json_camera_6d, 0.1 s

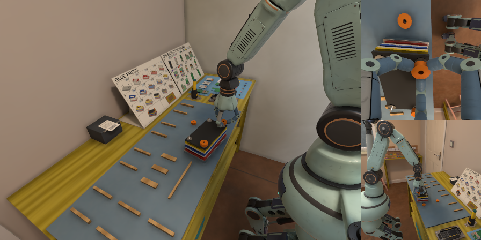R 193 15 783, 4 82 58, 43 51 -75, 24, tips 0 -21 131, 17 9 132, -17 10 131. Base. Camera 575, -5 -82 -58
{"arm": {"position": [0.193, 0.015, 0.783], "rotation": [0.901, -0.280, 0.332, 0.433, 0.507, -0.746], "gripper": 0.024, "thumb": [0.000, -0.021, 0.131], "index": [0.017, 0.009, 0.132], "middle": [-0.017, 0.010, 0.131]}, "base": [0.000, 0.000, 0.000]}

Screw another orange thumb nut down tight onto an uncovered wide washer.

{"arm": {"position": [0.193, 0.017, 0.784], "rotation": [0.901, -0.280, 0.332, 0.432, 0.507, -0.745], "gripper": 0.010, "thumb": [0.000, -0.017, 0.129], "index": [0.009, 0.005, 0.127], "middle": [-0.010, 0.007, 0.128]}, "base": [0.000, 0.000, 0.000]}
